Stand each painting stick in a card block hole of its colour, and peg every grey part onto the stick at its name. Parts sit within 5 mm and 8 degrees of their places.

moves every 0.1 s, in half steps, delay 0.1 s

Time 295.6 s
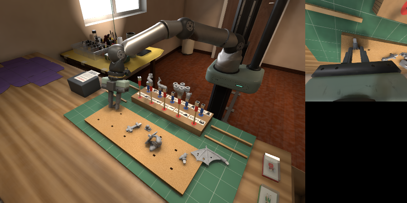C537 R455615386487592463594500466023e536549459

R516446498495500503500e510450524
R533432494491500506500e522422538
R553428491488500509500e535398547
R569424487485502514500e550388551
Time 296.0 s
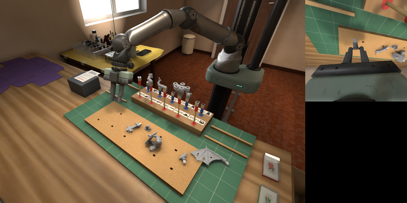C537 R460602385484590459594502466023e538538464

R577426487482504517500
R581430486478506518500
R581432486474508519500
R581436486474508519500
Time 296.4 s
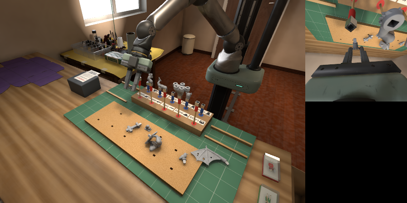C537 R477586382470579447592509461023e552514475

R583438485474506521500
R583442485472508521500
R583446485470508520500
R583450485470506520500
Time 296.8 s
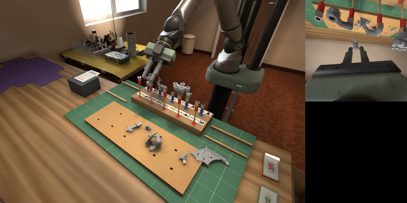C537 R495572378454560434587515453023e570498480

R581454486470506520500
R583456485469506518500
R585460487467504517500
R585464487467504515500
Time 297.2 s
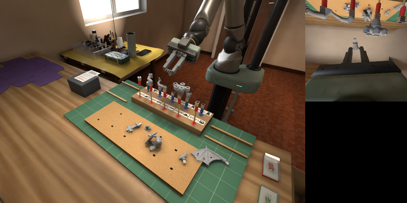C537 R514562375444536425583515446023e586490481

R587468486466504513500
R589474486464502511500
R588482488463502509500
R580500488468500506500
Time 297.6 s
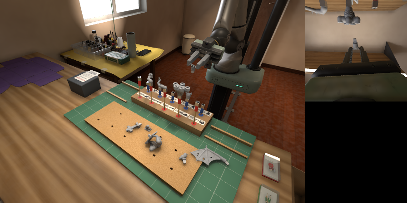C537 R533556372440510421580508441023e595487479

R567522489474500504500
R542554494482500502500e430536452
R520582497490500501500e411550442
R506594499e412560438
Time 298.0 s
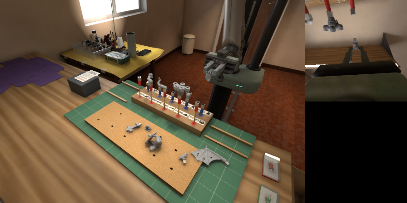C537 R546564371440496420580500440023e587491471

R503594497e423566439
R500582500e440560449
R498562500e457548461
R500538500e473530476
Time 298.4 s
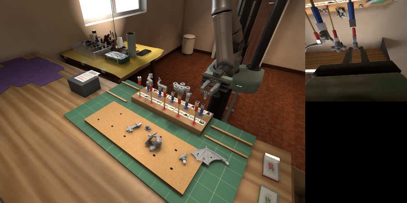C537 R546583370440495420580499440023e570505459

R500520500
hold
hold
hold
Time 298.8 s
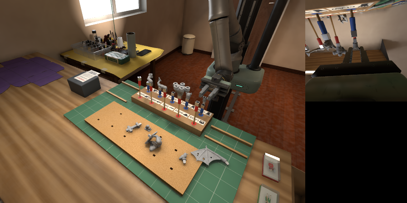C537 R546587371440495420580499440023e566510455

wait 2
R498504499502504500500
R497506497503508497500
R498508499
R500510500
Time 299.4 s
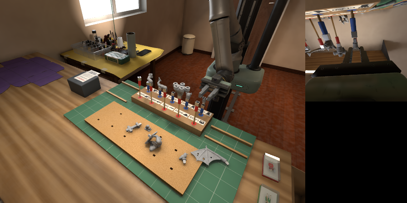C537 R546588370437496422578499437023e566510454

R500512500
R500514500
R500516502502500500500
R502514501
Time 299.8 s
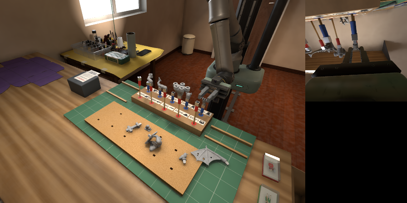C537 R546589370437496423578499437023e565511453

R504508501500498502500
hold
R500500500500500500500
R498500500501502498500
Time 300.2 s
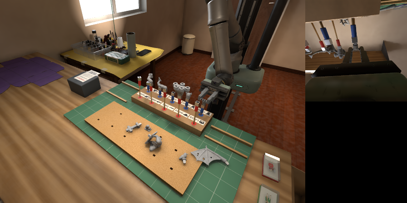C537 R546591370438495422578500437023e564513452

hold
hold
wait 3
R500502500501500498500
R500504500503500497500
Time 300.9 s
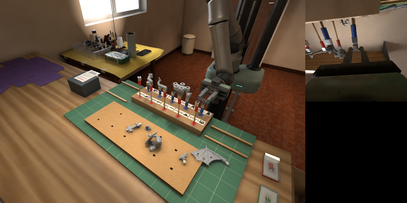C537 R546591370437496423578500437023e565512452

R502506501502498500500
hold
R502506501500500500500
R502506501500500500500
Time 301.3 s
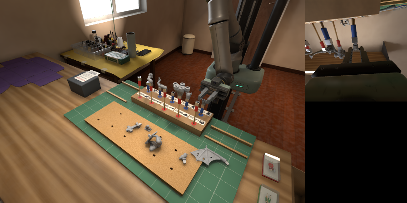C537 R546591370437496422578500437023e565512452

R502506501
hold
hold
R502504501
R502500501
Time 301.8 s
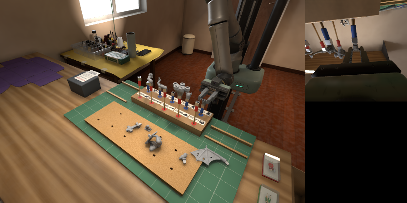C537 R546591370437495422578500437023e565513452

R502494501
R502488500
R500488500
R498492500
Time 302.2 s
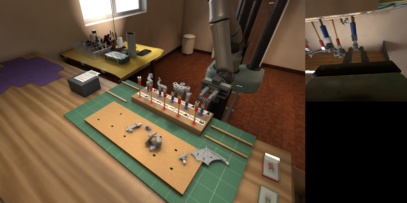C537 R546589370437496422578500437023e566511453

hold
R500498500
hold
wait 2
R500500498495500505500
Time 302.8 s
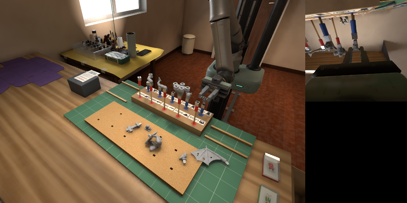C537 R546588370437496422578500437023e566510454

R500500498490500511500
R500504498492500508500
R500506500
R500510500
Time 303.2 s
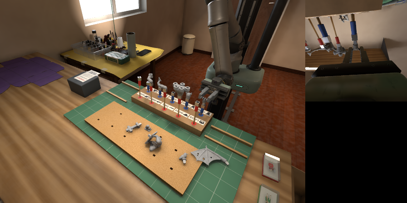C537 R546589370438489423578501437023e564513451

R500512500
R502516500
R500498500502500500500
R500492502
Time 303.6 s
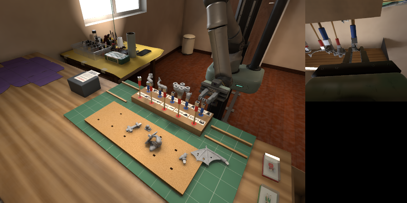C537 R546590370438488423578501437023e563516449

hold
hold
hold
hold
R500498500
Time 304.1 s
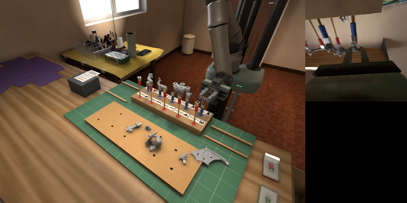C537 R546589370438489423578501437023e564514450

R500496500
R500494500
R500494500
R500494500
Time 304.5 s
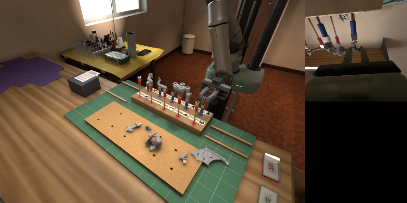C537 R546588370438489423578501437023e565514451

R500496500
hold
hold
R500500500496504499500
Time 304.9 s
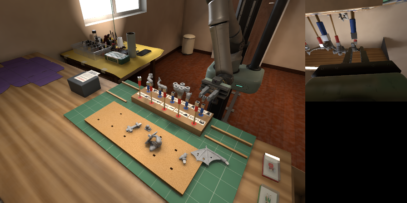C537 R546588370438489423578501437023e565513451

R500498500489508499500
R500498500481512499500
R500498502475514498500
R500502502476514496500
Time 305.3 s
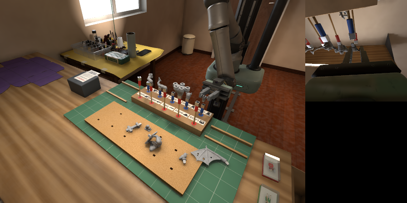C537 R546587370433482428573493432023e564516448

R500504502481512497500
R500506502487508499500
R500506500
hold
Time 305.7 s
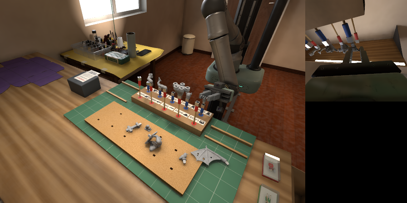C537 R546588371427474436568483429023e561524442

R500502500500500500500
hold
hold
hold
R500502500500502500500
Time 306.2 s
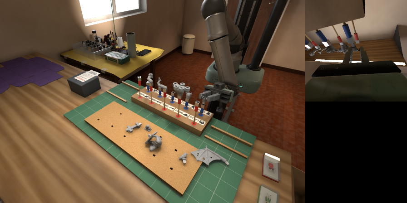C537 R546588371427474437568483429023e561524442

R500506500
R500508500498502499500
R498510500
R500510500500500500500
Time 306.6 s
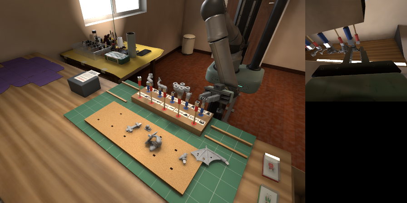C537 R546590371426474438567482428023e560526441

R500514500
R500500500500500500500
R500494500500500500497
hold
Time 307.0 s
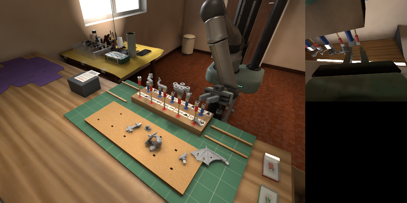C537 R546590370426473438567482428018e560527440

R498500500500500500497
hold
R500500500500500500497
hold
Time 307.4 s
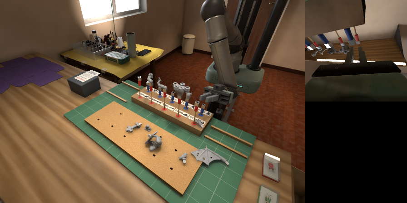C537 R546590371426473438567482428012e560526440

R500500500500500500497
hold
R500498500500500500497
R500496500
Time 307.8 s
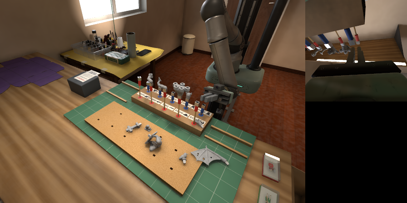C537 R546590371426473438567483428000e560526440

R500494500
R500492500
R500494500
R500496500
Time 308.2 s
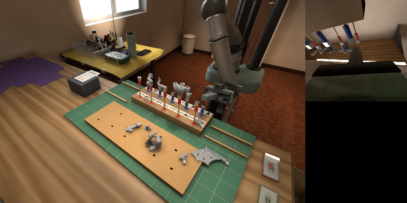C537 R546588371426473438567483428000e561525441

hold
hold
hold
R500494500
R500484500
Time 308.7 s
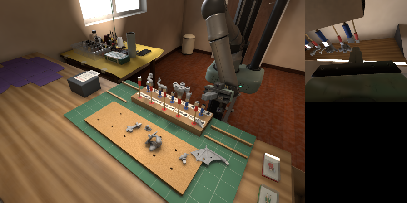C537 R546588371426473438567483428000e561525441

R495466503
R485448508502496500500
R467436517506492500500
R451432527509490502500
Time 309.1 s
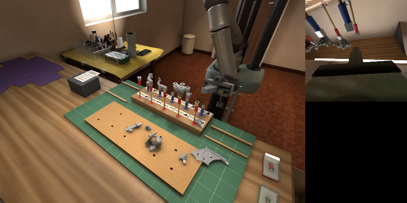C537 R544579372428474436569483429000e563518446

R437438535515490500500e529424598
R425448540518490498500
R417460546522492497500
R415472548527494493500
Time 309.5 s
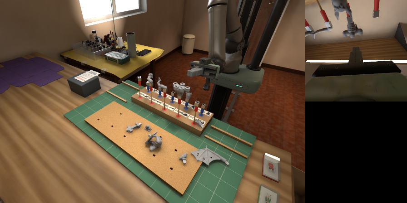C537 R529566380432482428574491433000e570501466

R411484549528496489500
R409496550530500486500
R411512549533502483500
R416520550532502481500
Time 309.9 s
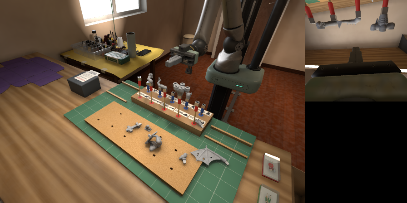C537 R509564391433504426574499433000e580492481

R420530549531504478500
R424538544529506476500
R428546543529506476500
R431552544529506476500
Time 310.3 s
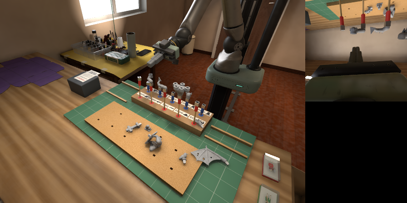C537 R492571401434532432572503431000e581491486

R435556543527508475500
R438562540527510475500
R438568540527510475500
R440572540527510475500
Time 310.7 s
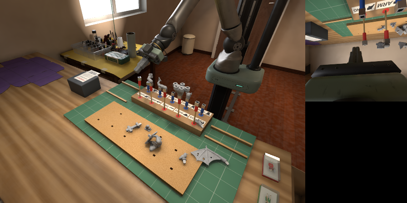C537 R477584411439557445569504427000e572496488

R442576541525512477500
R446580538526512479500
R449584536524514481500
R456582532523514484500
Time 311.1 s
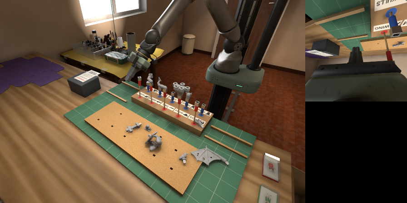C537 R465601420446576463563506423000e559504486

R470570522516510490500
R481554515509506496500
R492534508
R500518500502502500500
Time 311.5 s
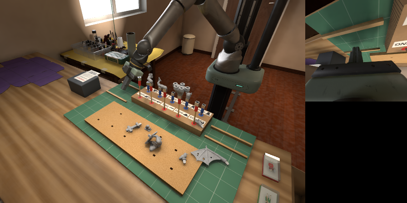C537 R459615424450583474559510420000e551513478

hold
hold
hold
R500484500500500500525
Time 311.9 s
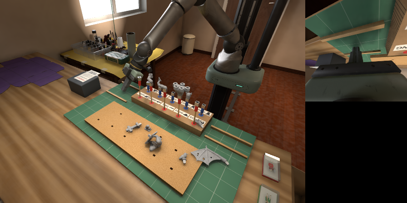C537 R459617424450583475558511419000e551514476

R500464500
R500436500
R500414500
R500400500
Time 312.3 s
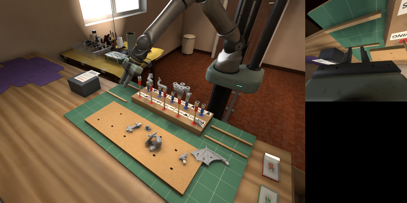C537 R459606424450583475558511419025e553511478

R503398497502498500500
R515408486506492499500
R530422474512488499500
R548440461518482499500
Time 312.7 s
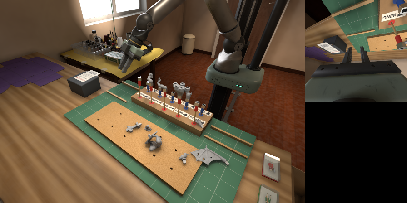C537 R461585422451584476561513422025e560504482

R562454451522478498500
R567464446524474498500
R569468445526474496500
R569472445526474496500
